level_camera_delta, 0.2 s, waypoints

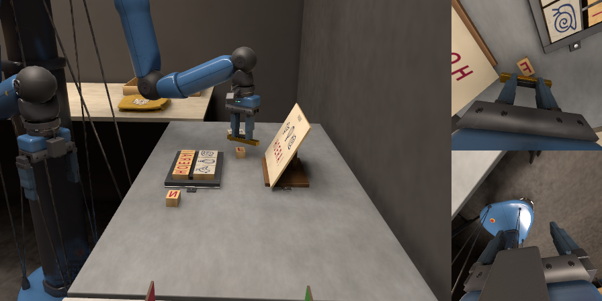R -382 376 771, 0 100 0, -52 0 -85, 94. L 53 371 1122, 0 100 1, -81 0 58, 39. Base. Camera 439, 0 35 94, 100 -1 0

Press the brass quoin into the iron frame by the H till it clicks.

R500500500 L462500444499483500488 B500500500
